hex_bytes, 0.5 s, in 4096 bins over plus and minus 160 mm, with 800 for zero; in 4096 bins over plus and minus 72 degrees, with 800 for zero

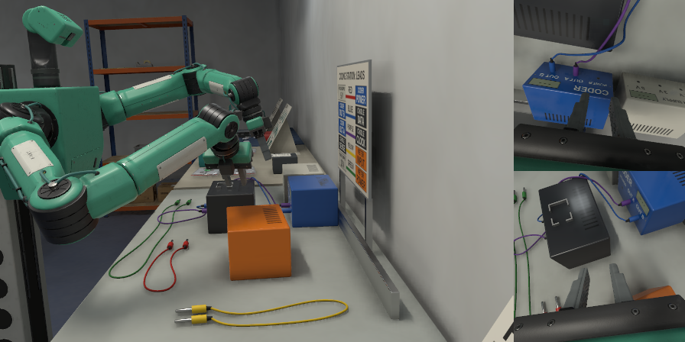R -63 245 1202, 12 76 64, 98 -1 -18, 29. L 23 225 1468, 31 95 -1, 2 1 100, 30. Base. Camera 1210, -1 18 98, 100 4 0

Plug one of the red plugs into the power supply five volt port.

2BD33378E8157F57E4BB57FF7FC801800800800BB4800800800
